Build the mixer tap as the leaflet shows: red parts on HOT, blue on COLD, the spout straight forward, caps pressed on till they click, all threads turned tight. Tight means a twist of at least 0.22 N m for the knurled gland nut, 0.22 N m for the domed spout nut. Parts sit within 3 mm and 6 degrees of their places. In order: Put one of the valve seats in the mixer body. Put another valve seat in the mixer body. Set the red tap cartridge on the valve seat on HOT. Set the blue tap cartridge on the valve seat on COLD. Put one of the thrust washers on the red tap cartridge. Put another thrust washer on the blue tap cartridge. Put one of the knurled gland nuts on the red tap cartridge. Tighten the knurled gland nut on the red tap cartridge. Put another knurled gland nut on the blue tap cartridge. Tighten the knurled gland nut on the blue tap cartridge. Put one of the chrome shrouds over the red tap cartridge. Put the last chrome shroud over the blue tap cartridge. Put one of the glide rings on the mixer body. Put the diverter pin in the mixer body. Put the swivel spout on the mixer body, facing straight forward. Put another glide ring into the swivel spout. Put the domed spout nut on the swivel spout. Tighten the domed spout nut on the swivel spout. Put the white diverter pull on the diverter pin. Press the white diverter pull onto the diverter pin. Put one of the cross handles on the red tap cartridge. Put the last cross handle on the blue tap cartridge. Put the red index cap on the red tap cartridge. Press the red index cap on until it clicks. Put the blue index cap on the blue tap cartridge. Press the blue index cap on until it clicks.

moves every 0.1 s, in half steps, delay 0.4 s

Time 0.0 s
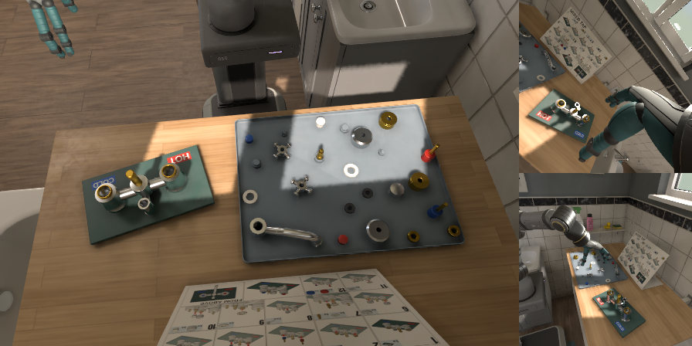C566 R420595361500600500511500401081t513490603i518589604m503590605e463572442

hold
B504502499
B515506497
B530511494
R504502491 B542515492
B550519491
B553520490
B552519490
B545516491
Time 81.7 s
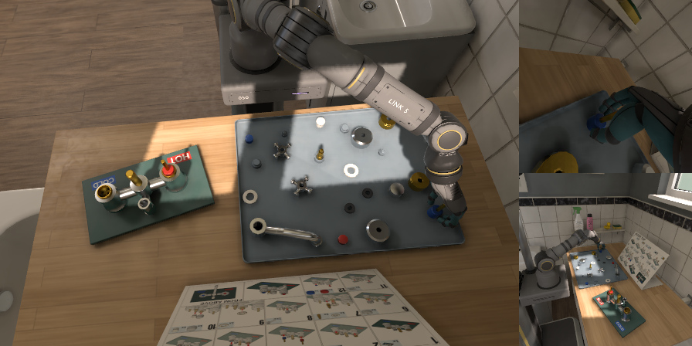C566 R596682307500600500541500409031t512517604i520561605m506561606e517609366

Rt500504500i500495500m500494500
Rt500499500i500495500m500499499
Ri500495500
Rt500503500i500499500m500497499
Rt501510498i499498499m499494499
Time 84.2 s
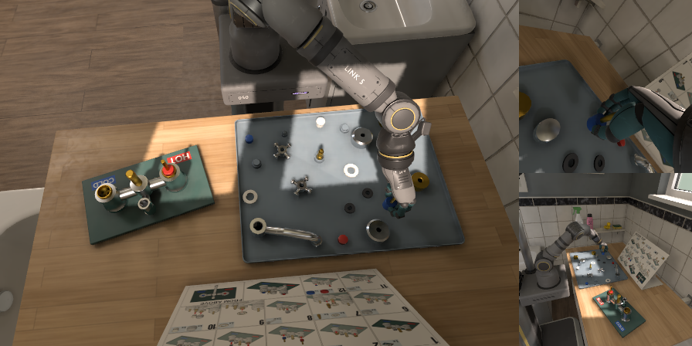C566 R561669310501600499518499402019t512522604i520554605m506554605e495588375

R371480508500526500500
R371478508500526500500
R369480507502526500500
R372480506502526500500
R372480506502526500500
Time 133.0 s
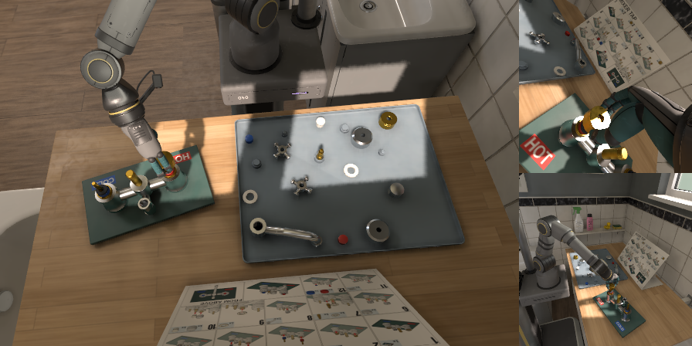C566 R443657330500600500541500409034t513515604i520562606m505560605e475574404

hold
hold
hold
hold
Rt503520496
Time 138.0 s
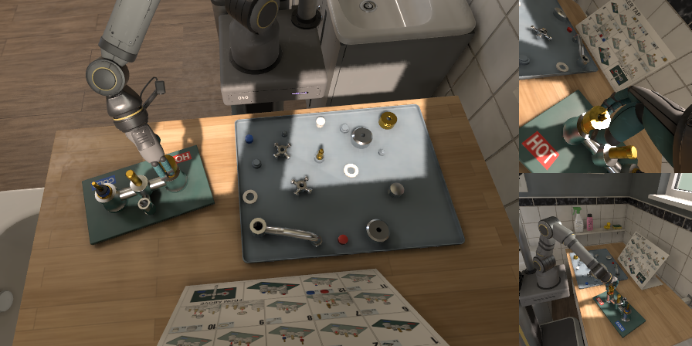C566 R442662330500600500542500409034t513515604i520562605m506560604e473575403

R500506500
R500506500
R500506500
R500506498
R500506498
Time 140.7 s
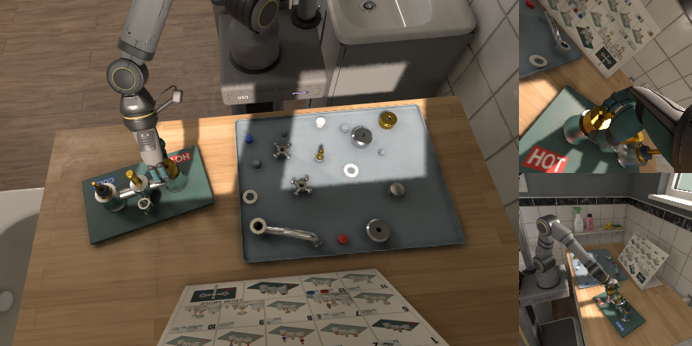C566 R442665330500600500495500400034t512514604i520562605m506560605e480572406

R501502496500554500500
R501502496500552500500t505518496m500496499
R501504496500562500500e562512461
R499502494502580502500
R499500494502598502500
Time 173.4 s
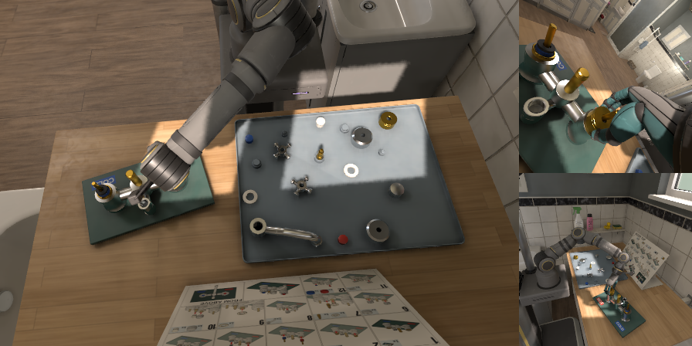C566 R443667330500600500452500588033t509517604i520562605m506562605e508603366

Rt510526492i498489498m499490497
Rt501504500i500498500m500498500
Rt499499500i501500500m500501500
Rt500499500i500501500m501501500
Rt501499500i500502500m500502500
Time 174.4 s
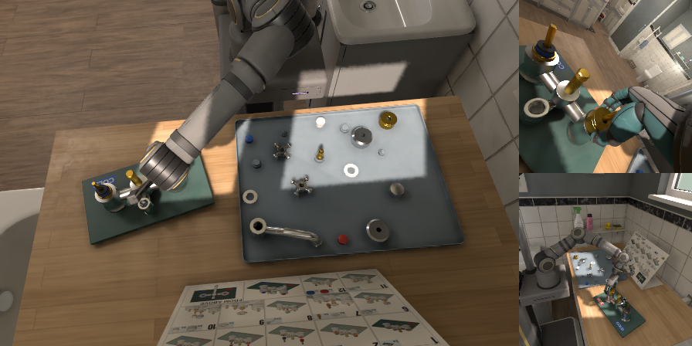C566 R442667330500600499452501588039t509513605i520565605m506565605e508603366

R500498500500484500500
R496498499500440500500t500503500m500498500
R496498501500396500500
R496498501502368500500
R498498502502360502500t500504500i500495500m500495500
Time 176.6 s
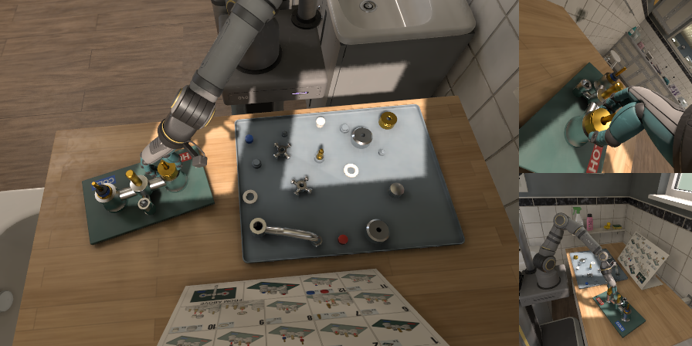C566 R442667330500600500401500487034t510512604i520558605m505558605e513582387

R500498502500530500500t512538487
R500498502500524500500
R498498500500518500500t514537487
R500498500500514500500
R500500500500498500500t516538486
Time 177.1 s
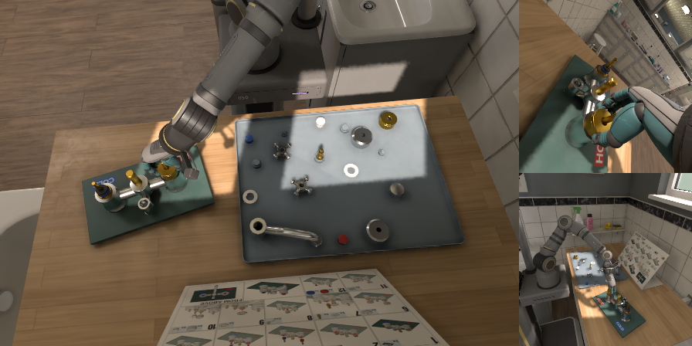C566 R442667330500600500401500512032t505513604i521557605m504558605e516587382

hold
hold
Rt516538486i496481493
hold
Rt512528493i497486496m501485495
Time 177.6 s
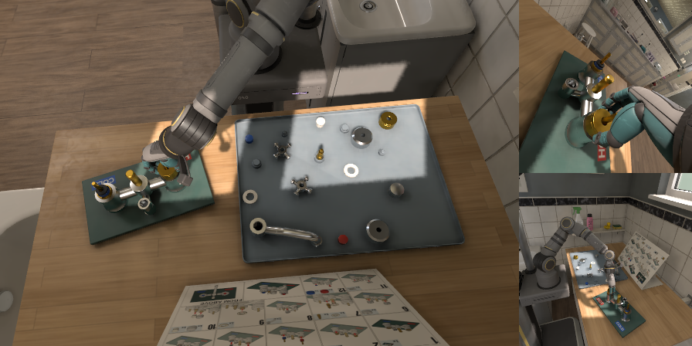C566 R442667330500600500402500519032t506513604i521557605m504558605e516588381

Rt504508499i500496499m500496499
Rt500499500i501500500m500501500
Rt500499500i501501500m499501500
Rt500499500i500502500m499502500
Rt501499500i500502500m500502500
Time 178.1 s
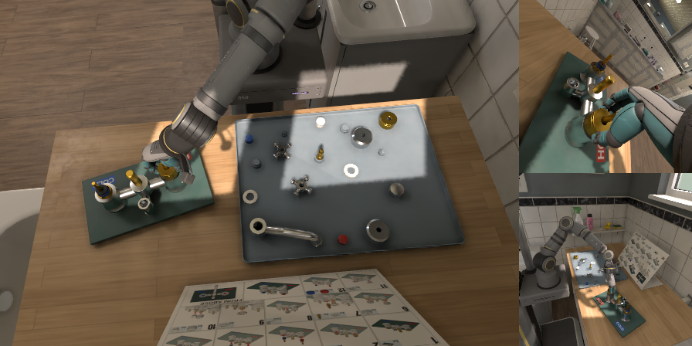C566 R442667330500600500401500517033t507513604i520558605m504558606e516588382

Rt502496500i500506500m500506500
Rt505494500i499510500m501509499
Rt505497500i499508500m501507499
Rt504500501
Rt502502500m501501500
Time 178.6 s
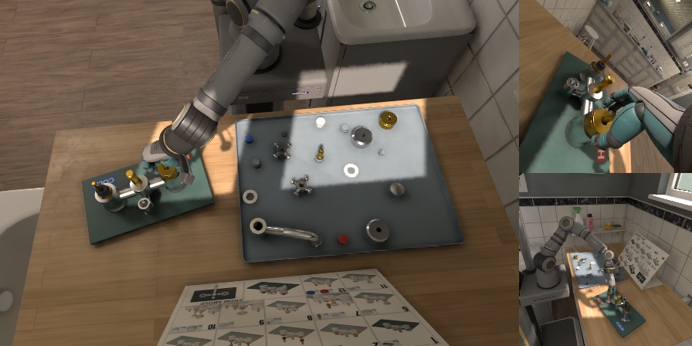C566 R442667330500600500402500518040t507509604i521562605m503562606e516588381

Rt501502500e484488507
Rt501502500e469476511
Re460470515
R498484500e460470522
R498464500500498500500e469470528
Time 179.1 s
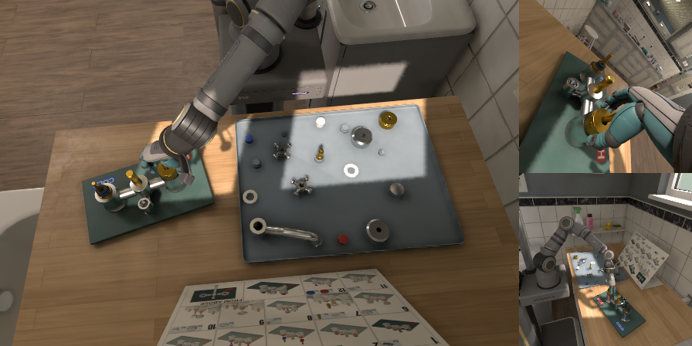C566 R442667330500600500402500518049t512508604i520569605m505569605e515587382

R502434502500494500500
R511408505500490500500
R539412511500486500500
R575438521500484500500
R606476532500482500500
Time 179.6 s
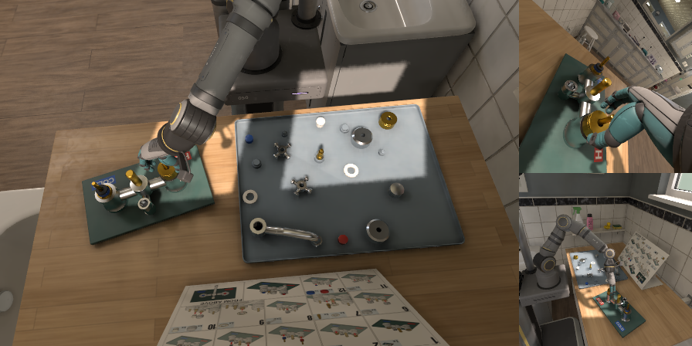C566 R442661330500600500401500517048t512509604i520569605m505569605e508580387

R619504537502484498500
R623520538502484498500
R625526536502484498500
R627526537502482500500
R627524539502482500500
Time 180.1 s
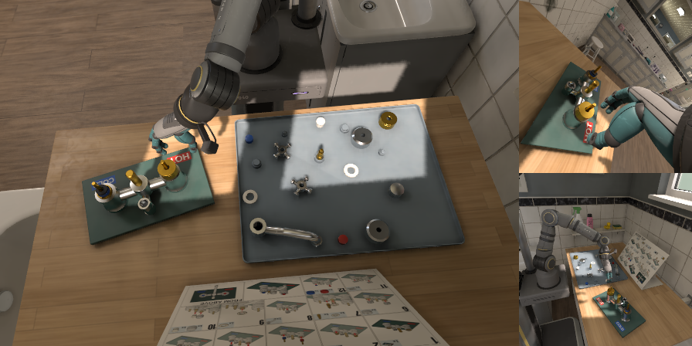C566 R458650335500600499400500505048t512509604i520570605m505569605e503571406

R627524539500482498500
R627524539500484498500
R627526539500484498500
R627526539502484498500
R627526539502482498500
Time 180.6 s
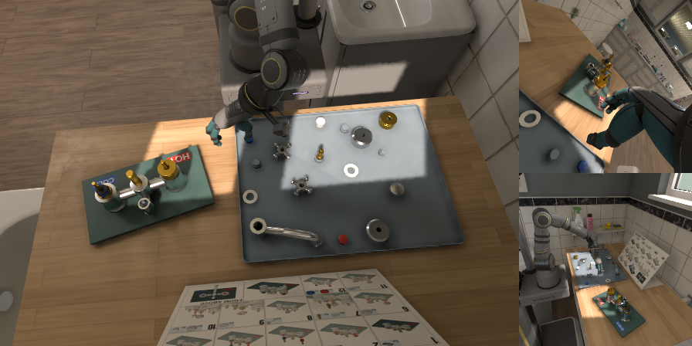C566 R487655343499600499400499491048t512509604i520570605m505569605e494569414

R627526539502482498500
R627526537500484498500
R627526537500484498500
R625524536500484498500e580524518
R625524538502482498500
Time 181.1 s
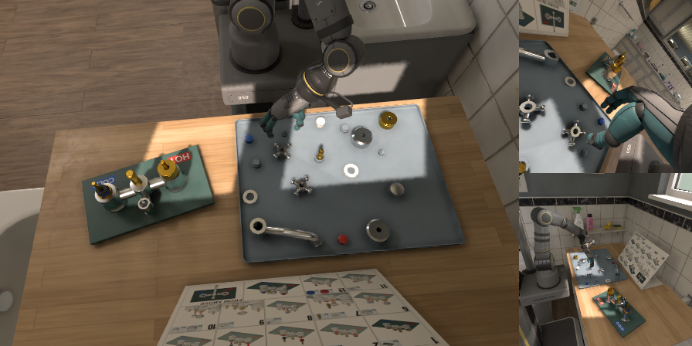C566 R515661352500600500402499478048t512509604i520570605m505569605e505570414

R625524538500482498500
R625526538500482498500
R625526536500484498500
R623524536500484498500
R619524535500484498500
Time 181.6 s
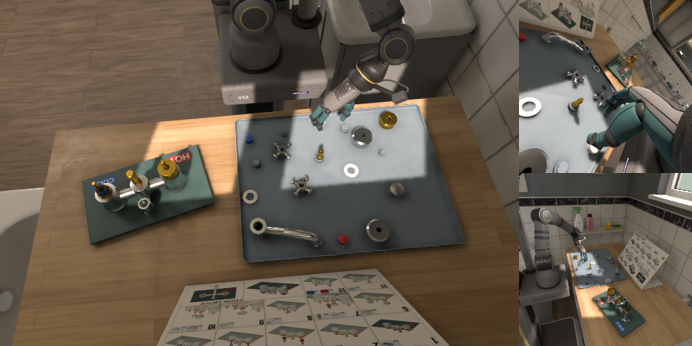C566 R544666360500600500406500466048t512509604i520570605m505569605e522575418

R615522534500484498500
R592526527500486498500
R562530516500490498500
R531526507500494498500
R512514501
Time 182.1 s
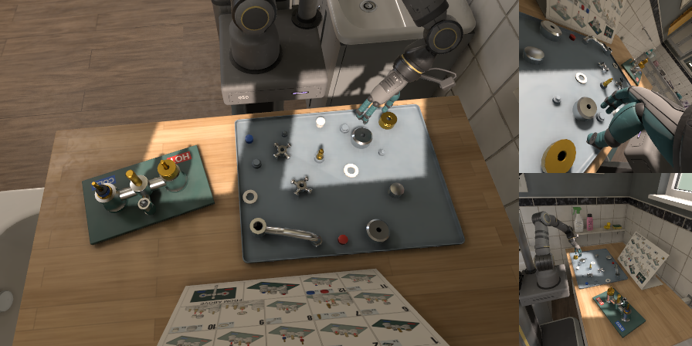C566 R571672368500600500411500454048t512509604i520570605m505569605e537586421

hold
hold
hold
hold
hold
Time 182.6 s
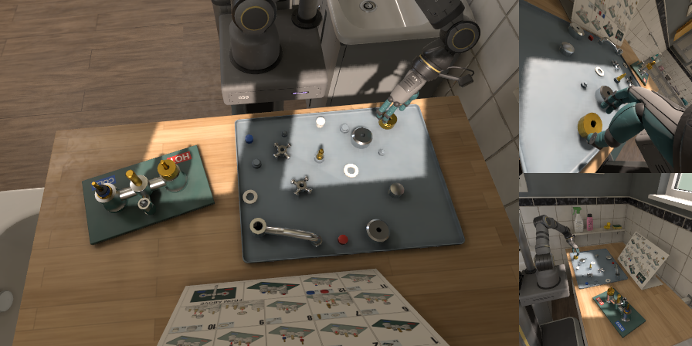C566 R580676370500600500413500450048t512509604i520570605m505569605e542591421

R496500499
hold
hold
R497498497
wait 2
R498512500
R498526502
R498538502
R498538500
R498526500
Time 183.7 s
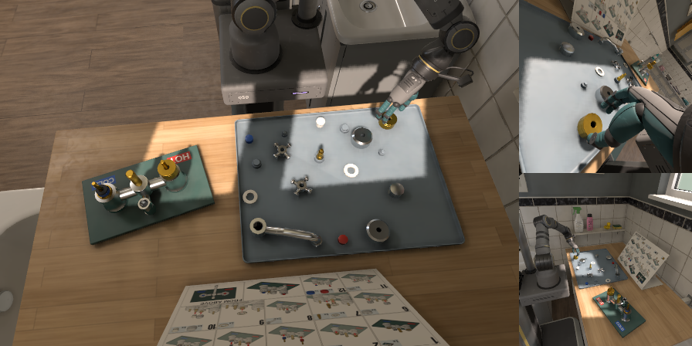C566 R580676370501600500413500450048t512509604i520570605m505569605e542591421

hold
hold
Rt500503500i500497500m500497500
Rt500505500i500495500m500495500
Ri500495500
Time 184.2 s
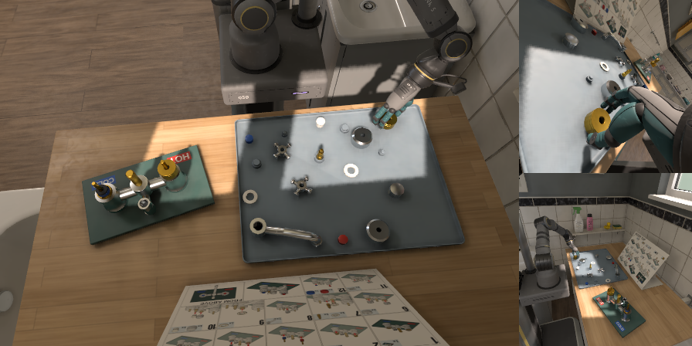C566 R580683371500600500413500450048t512509604i520570605m505569605e545594421

Rt500505500i500495500m500495500
Rt500504500i500495500m500495500
Rt500499500i500495500m501500500
Rt500504500i499498500m500499500
Rt501513498i499496499m500495498
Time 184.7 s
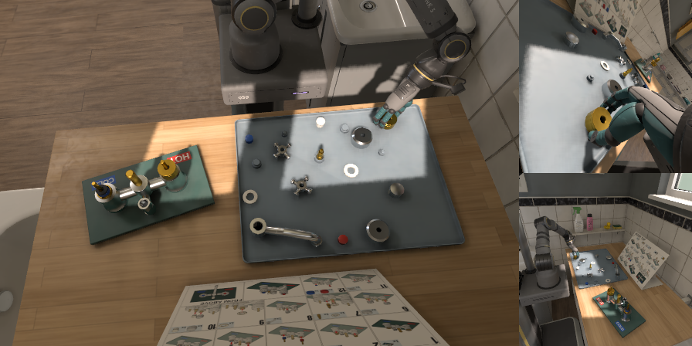C566 R580684371500600500413500450039t512513604i520564605m505565605e545594421

Rt502520496i499493498m500492497
Rt501515497i499494498m500494498
Rt501515497i499492498m500492498
Ri499492499
hold
hold
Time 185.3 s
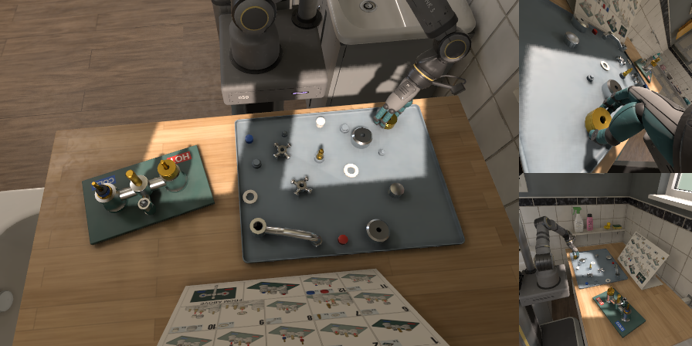C566 R580684371500600500413500450035t513515604i520563605m505563605e545594421

R495478497
R487456493
R463438483
R437434471
R409446459t501517496i499491498m500491498
R390462451t501519496i499490498m500490498
R382474449t501521495i499489498
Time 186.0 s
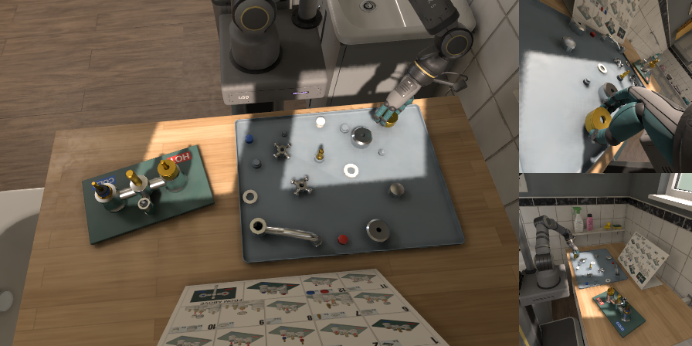C566 R577678370501600500413500450035t513515604i520562605m505563605e541590421

R379478446
R379478446m500490497
R379476446
R380476448
R380476448
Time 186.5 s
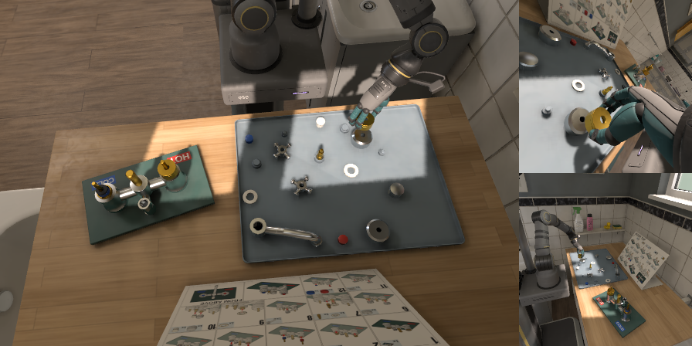C566 R554669360501600500413501450035t512515604i521562605m505563605e526578418

R380478448
R378478450
R378478452
R377476454
R377476456
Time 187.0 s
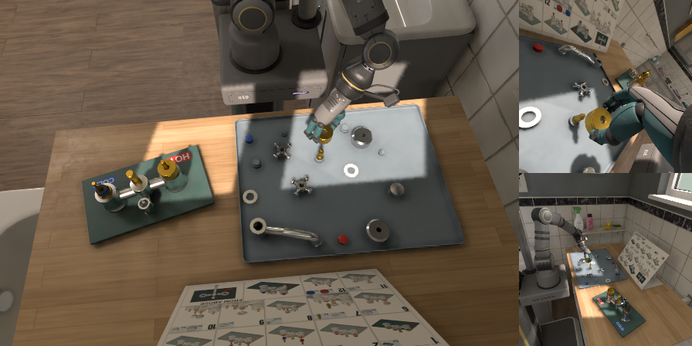C566 R528664348501600500413501450035t512515604i521562605m506563605e510571415

R376476458
R376476460
R375476462e452502505
R375476465e458502505
R374476467e473502502
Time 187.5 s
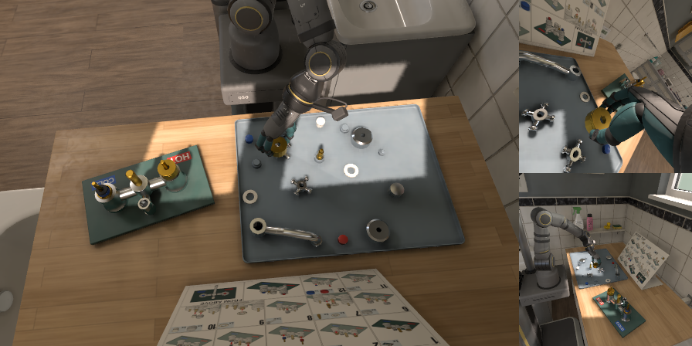C566 R500659338501600500413501450035t512515604i521562605m506563605e495569414

R374476469e494500499
R374476469t503521495i498490498
R373474471
R373472473
R371472473
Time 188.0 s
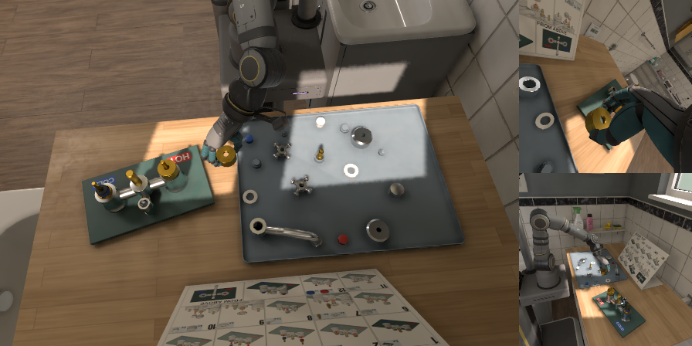C566 R472654331501600500413501450035t512515604i521562605m506563605e487569415

R370474475
R370478477
R370476477
R370476477
R374480478
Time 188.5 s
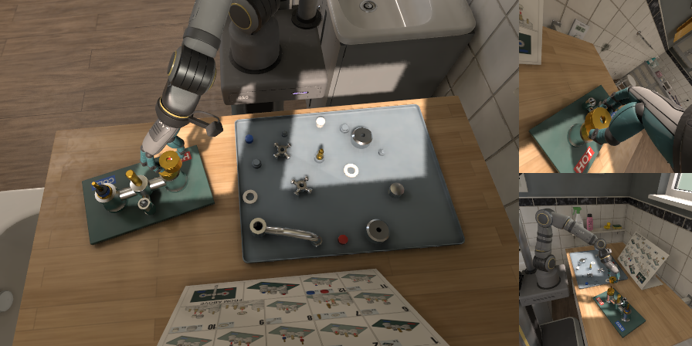C566 R443648326501600500413501450035t513515604i520562605m506563605e498571405

R386500478
R402522482
R435540487
R467544493
R493532496
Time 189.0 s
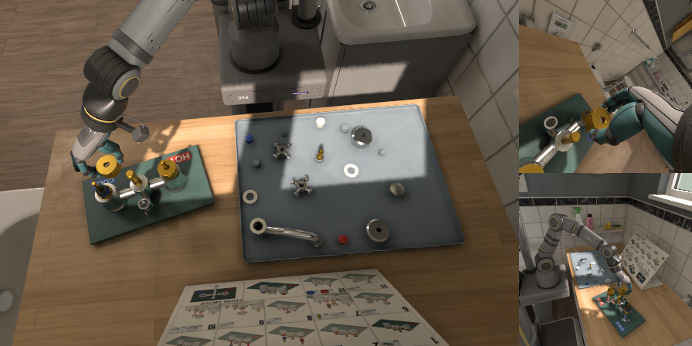C566 R415644321500600500413501450035t513515604i520562605m506563605e490577390

hold
hold
hold
hold
hold
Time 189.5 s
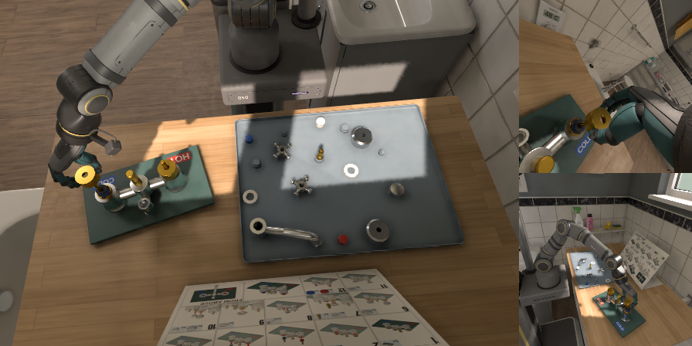C566 R406651320500600500413500450035t513515604i520562605m506563605e484581384

hold
R502500498
hold
R502500500
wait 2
Rt501521495
R500498498
R502498492
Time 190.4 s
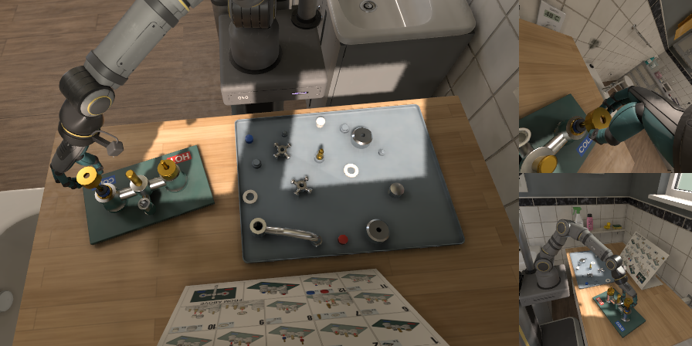C566 R407651320500600500413500450035t513515604i520562605m506563605e484581384

R503500486
R505500489
R502498492
hold
hold
hold
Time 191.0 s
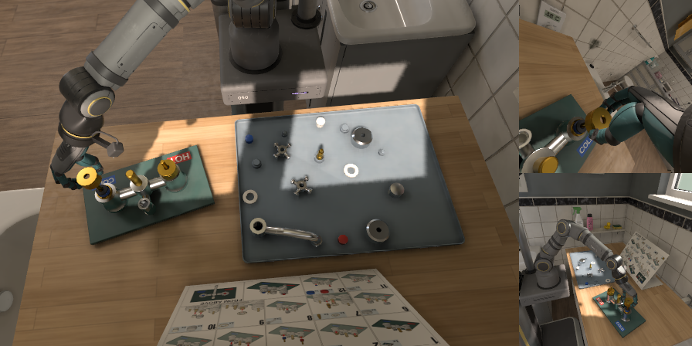C566 R407652319500600500413500450035t513515604i520562605m506563605e484582383

R500500500
R500504500
R500506500
R500508500
R500508500
R500510500
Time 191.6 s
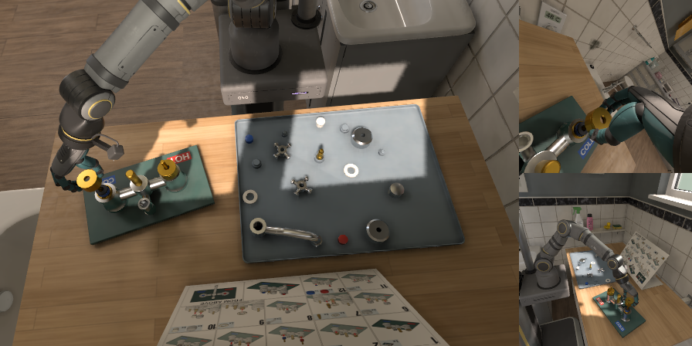C566 R407652318500600500413500450035t513515604i520562605m506563605e484582383

R500510500
R500512500
R500512500
R500512500
R500510500
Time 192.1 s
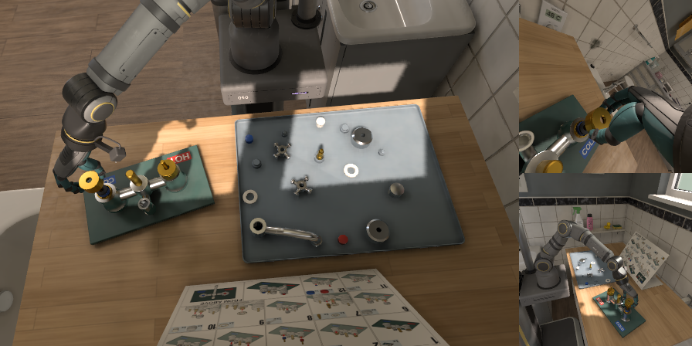C566 R407654318500600500413500450035t513515604i520562605m506563605e484582383

R500512500
R500512500
R500512500
R500510500
R500510500
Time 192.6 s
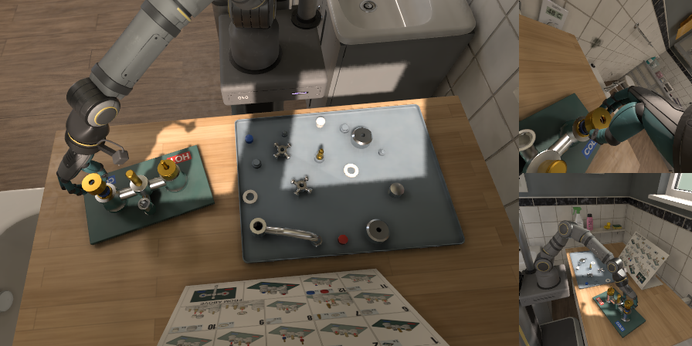C566 R407657318500600500413500450035t513515604i520562605m506563605e484583382

R500512500
R500512500
R500512500
R500512500
R500512500
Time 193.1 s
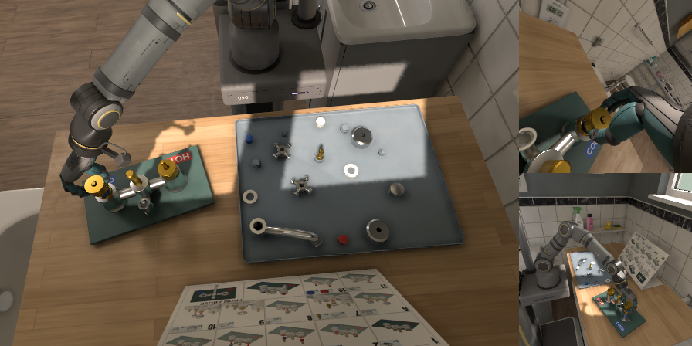C566 R407660318500600500413500450035t513515604i520562605m506563605e484583381

R500512500
R500510500
R500510500
R500510500t500521495
R500508500
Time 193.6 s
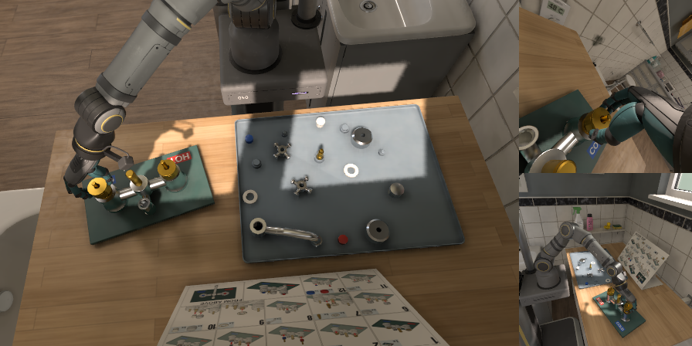C566 R407663318500600500413500450035t513515604i520562605m506563605e483584380

R500506500
R500506500
R500506500
R500506500
R500508500
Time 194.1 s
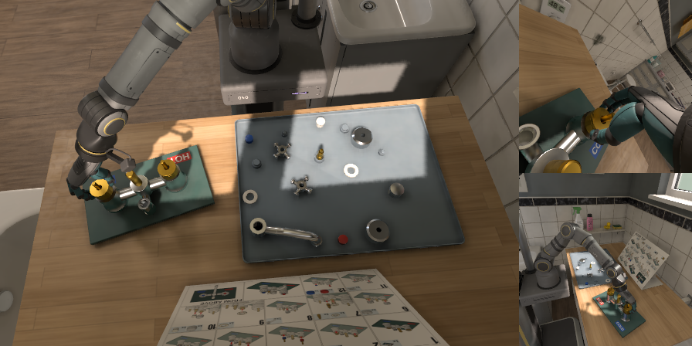C566 R407665318500600500413500450035t512516604i520562605m506563605e483585380

R500500500
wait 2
R500500500
hold
Rt503521495
R500500500500510500500t503520495
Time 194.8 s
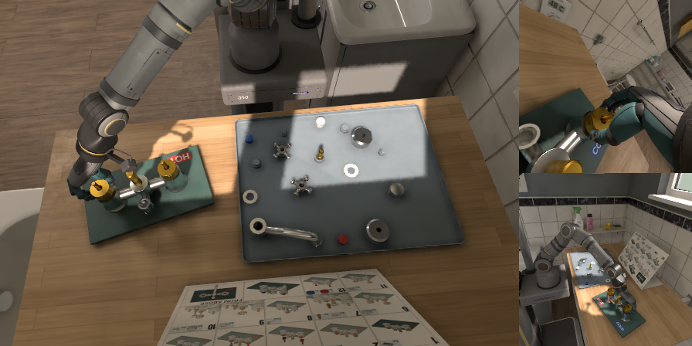C566 R407665318500600500413500450035t512515604i520562605m506563605e483585379

R500502500502544498500t502519496i499491498
R500502500502578498500
R500500498502600500500t502518496m500491498
R500500498502606502500
R500500498502608502500t502517496
R500500498502608502500t501511498i499495499m500494499
R500500498502608502500t500503500i500499500m500498500
R500500500500596502500t501499500i500501500m500501500
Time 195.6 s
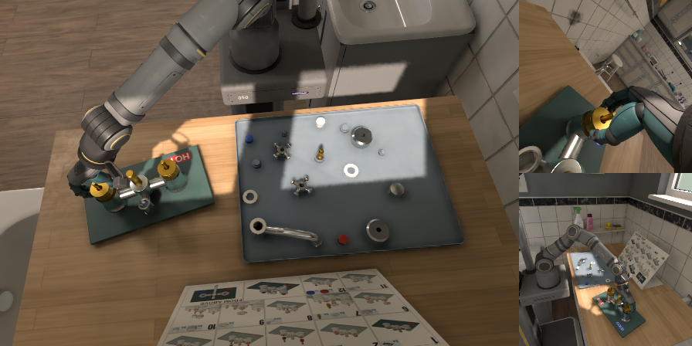C566 R407665318502600500400502494035t512515604i521562605m506563605e492597367

R502502500500564500500t501499500i500501500
R502502500500518500500t501498500i500502500m500501499
R500500500500458498500t501498500i500502500m500502500
R500498500500410498500t501496500i500504500m500504500
R502498500500380500500m500504500
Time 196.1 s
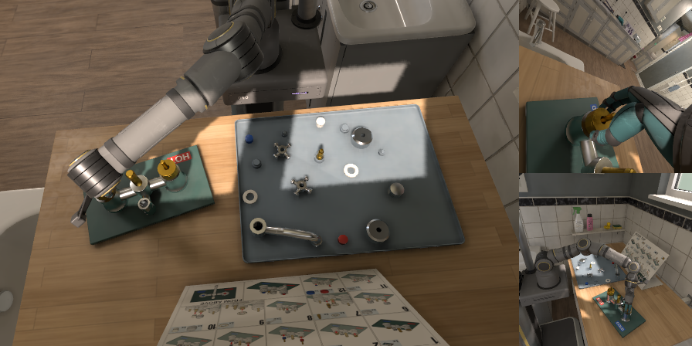C566 R407665318500600500426500567038t511514604i521563605m506565606e481615360

R502500502500368500500t500498500m500502500
R502504502500362500500i499501500
R502504502498362500500m500499500
R502502500498372502500t500501500
R500494498496382501500
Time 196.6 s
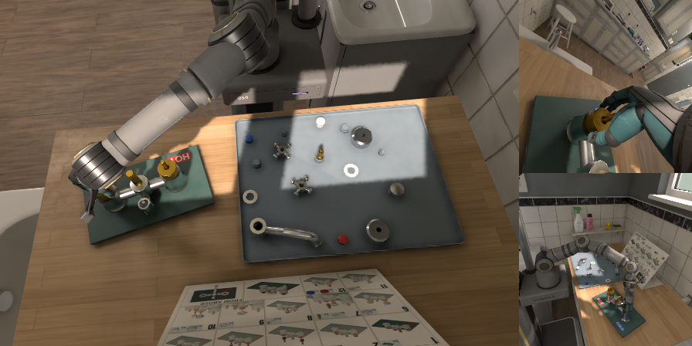C566 R407665318501600500403501525046t512510604i521568605m506569605e492600365

R500492498498390502500
R498488498496390501500
R497488497496388501500
R497490497494380501500
R497492497494372499500t500502500i500498500m500498500
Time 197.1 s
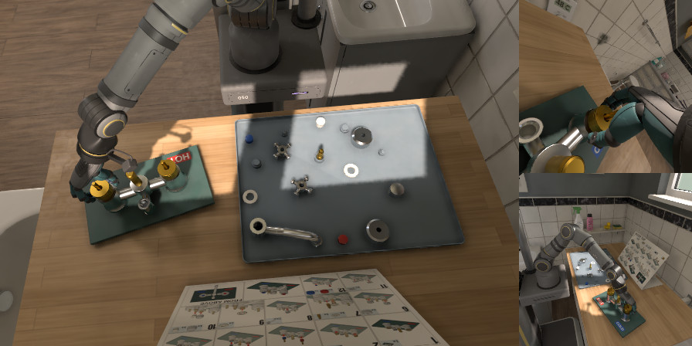C566 R408667318502600502425503434046t512510604i520568605m506568605e473583386

R496494499497364497500t500505500i500495500m500495500
R496496501497366497500m500495500
R497500503497404497500t501500500i500495500m500495500
R497502503498450500500t500499500i500495500m500495500
R500500502i500495500m500499500
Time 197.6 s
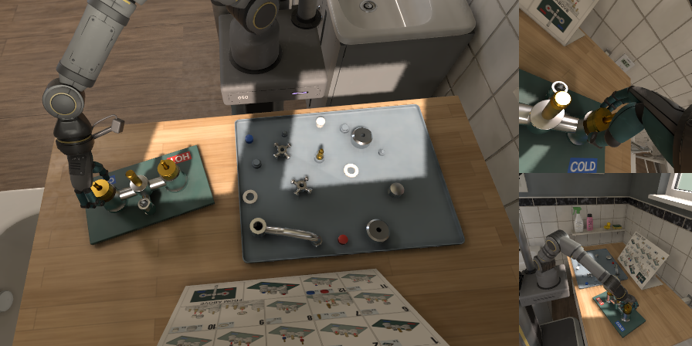C566 R408666318500600501507501400044t512511604i520567605m506567605e451591396

Rt500506499i499498499m500497499
Rt500513498i499495499m499495498
R500500502500506500500t501518497i499492498m499492497
R500498500500544500500
R500498498500588500500i499490498m500491497
